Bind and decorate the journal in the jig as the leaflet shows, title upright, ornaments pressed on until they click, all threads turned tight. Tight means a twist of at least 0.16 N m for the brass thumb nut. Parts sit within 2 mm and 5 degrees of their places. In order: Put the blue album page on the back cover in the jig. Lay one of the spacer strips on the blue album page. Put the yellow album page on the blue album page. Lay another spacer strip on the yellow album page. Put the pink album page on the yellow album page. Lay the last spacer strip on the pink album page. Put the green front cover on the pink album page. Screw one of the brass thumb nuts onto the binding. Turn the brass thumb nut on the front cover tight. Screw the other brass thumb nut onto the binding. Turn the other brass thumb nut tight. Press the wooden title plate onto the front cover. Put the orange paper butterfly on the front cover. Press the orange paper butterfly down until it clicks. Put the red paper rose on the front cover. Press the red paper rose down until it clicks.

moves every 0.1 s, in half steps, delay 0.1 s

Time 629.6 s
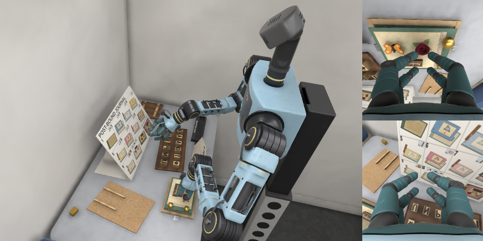C541 R487727478425565486482500598016t519484631i519516631m481516631r481484631e595701522 L526758419477597504483500401016t518517631i519484631m481485631r481517631e549688343

L499502502498500487500t500496500i500505500m500505500r500496500
L499502502498500487500t500496500i500505500m500505500r500496500
L497502501498500487500t500496500i500505500m500505500r500496500
L497502501498500487500t500496500i500505500m500505500r500496500
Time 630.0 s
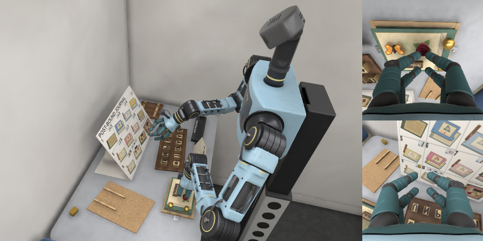C541 R487727478425565486482500598016t519484631i519516631m481516631r481484631e595701522 L526758419485599502483500401006t518512631i519490631m481490631r481512631e547688344

L497504501t500496500i500505500m500505500r500499500
L499504502499500493500t500496500i500504500r500502500
L502508501t500495500
L502510501t500496498i500506497m500506497r500494498
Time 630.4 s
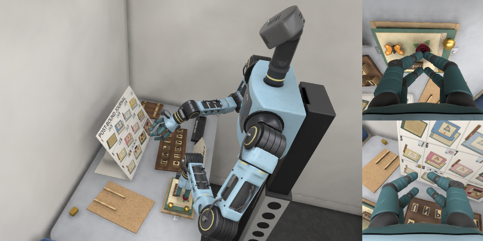C541 R487727478425565486482500598016t519484631i519516631m481516631r481484631e595701522 L525759419491600502483500401000t518508631i519494631m481495631r481511631e546688345

L502512501t500493497i500512495m500511495r500487496
L502512501t500495497i500510495m500508496r500489497
L501516498
L501520498i500509496r500492497
